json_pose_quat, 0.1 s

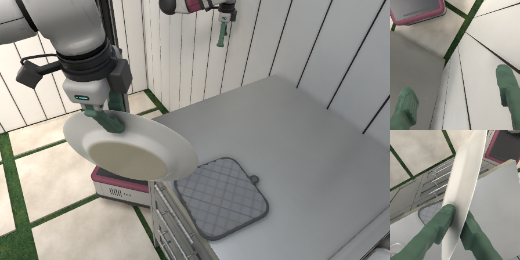R 275 -629 260, 6 18 -98, -7 98 18, 2. L 372 211 37, 0 0 -100, 0 100 0, 100. Camera 450 -926 568, -10 71 -70, 98 20 7
{"right": {"position": [0.275, -0.629, 0.260], "rotation": [0.034, -0.030, 0.995, 0.091], "gripper": 0.002}, "left": {"position": [0.372, 0.211, 0.037], "rotation": [0.001, 0.000, 1.000, 0.002], "gripper": 0.100}}

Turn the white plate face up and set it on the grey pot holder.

{"right": {"position": [0.288, -0.601, 0.266], "rotation": [0.059, 0.054, 0.983, 0.164], "gripper": 0.000}, "left": {"position": [0.372, 0.212, 0.037], "rotation": [0.001, 0.000, 1.000, 0.001]}}
